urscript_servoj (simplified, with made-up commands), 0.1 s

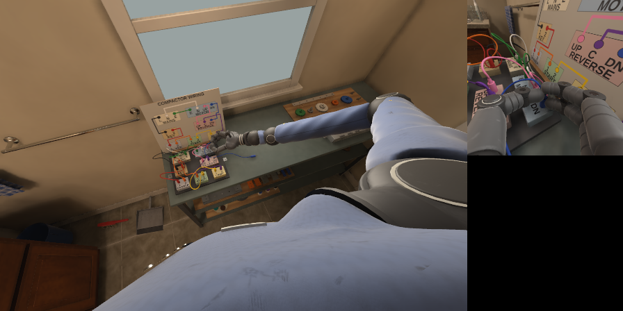R joints 53 54 -101 104 8 3 145, 711 -97 928, 46 80 -40, 87 -49 1, 0, tips 0 -13 160, 15 3 159, -15 11 163. Torso joints 933. Base. Head -19 58. Camera 120 -29 1734, 49 -17 -85, -33 -94 0
servoj([0.9291, 0.9485, -1.7659, 1.8147, 0.1421, 0.0561, 2.5329])
rq_move(255)
set_thumb([0.000, -0.013, 0.160])
set_index([0.015, 0.003, 0.159])
set_middle([-0.015, 0.011, 0.163])
set_torso([0.933])
set_base([0.000, 0.000, 0.0000])
set_head([-0.3348, 1.0166])

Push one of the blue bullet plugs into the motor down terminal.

servoj([0.9393, 0.9500, -1.7708, 1.8198, 0.1245, 0.0482, 2.5481])
rq_move(234)
set_thumb([0.000, -0.021, 0.158])
set_index([0.015, 0.020, 0.160])
set_middle([-0.015, 0.020, 0.159])
set_base([0.000, 0.000, -0.0002])
